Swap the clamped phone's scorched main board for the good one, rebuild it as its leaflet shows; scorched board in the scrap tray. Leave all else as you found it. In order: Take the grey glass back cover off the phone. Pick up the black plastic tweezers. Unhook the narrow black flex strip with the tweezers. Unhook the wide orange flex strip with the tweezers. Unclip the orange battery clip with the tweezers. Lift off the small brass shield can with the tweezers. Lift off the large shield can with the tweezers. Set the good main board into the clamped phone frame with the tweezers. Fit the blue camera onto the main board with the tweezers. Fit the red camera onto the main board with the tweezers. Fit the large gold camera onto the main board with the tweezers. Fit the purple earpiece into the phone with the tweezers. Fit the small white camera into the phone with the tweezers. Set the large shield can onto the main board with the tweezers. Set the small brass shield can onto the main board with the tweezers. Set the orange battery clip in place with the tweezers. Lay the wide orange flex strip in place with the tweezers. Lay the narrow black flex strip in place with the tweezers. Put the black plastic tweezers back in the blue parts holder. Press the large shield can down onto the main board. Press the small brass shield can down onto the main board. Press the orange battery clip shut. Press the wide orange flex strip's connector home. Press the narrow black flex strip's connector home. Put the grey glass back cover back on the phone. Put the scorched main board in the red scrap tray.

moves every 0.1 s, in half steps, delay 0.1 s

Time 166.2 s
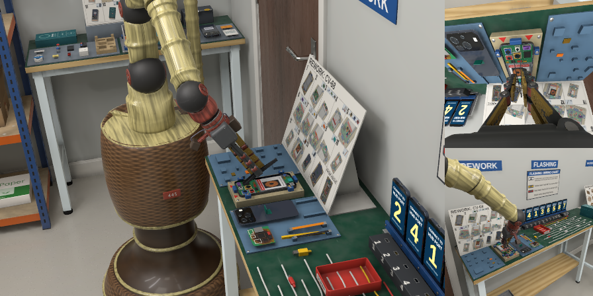C529 R506730633556583503484507599012e436610710

R497504503486500496500
R497504503491500496500
R499504502493500498500
R499504502
R497500503
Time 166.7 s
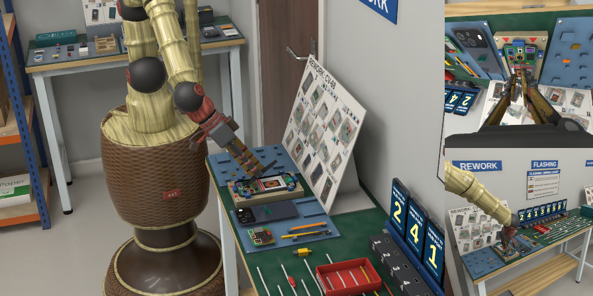C529 R506732634559580493485520597012e435611715

R496496501
hold
R496496501
R494496502
hold
